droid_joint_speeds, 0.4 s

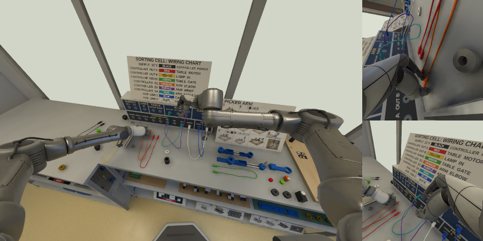R joints 62 49 -68 121 31 -55 90, 634 -7 1080, 7 44 -90, 96 22 18, 17, tips 15 27 134, 16 74 136, 7 47 81, -11 43 72. L joints 49 53 -77 85 94 -7 -84, 736 249 813, 72 -2 -70, 3 100 0, 12, tips 15 -31 134, 16 -70 135, 7 -47 80, -11 -43 71. Torso joints 797. Base. Camera 138 -2 1499, 72 -3 -70, -3 -100 0

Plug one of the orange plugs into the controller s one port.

[0.00, 0.00, 0.00, 0.00, 0.00, 0.00, 0.00, 0.83, 0.000, 0.000, 0.000, 0.000, 0.000, 0.000, 0.000, 0.000, 0.000, 0.000, 0.000, 0.000, 0.00, 0.00, 0.01, 0.00, 0.01, -0.01, -0.02, 0.93, 0.001, -0.011, 0.000, 0.001, 0.010, -0.001, 0.000, 0.000, 0.000, 0.000, 0.000, 0.000, 0.000, 0.000, 0.000, 0.000]
